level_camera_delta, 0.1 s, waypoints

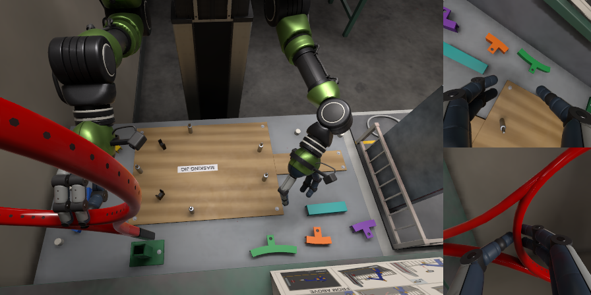R -194 371 80, 5 4 -100, -4 -100 -4, 7, tips 0 -12 145, 12 12 146, -12 12 146. L 221 674 204, 1 88 -47, -86 -23 -46, 60, tips 0 39 145, 12 -38 147, -12 -38 147. Base. Camera 825, 2 89 46, 100 -2 0

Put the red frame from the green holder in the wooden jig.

R586524544524525479493t500523487i500481491m500481491 L500500501t500500500i500500501m500500501 B501500500
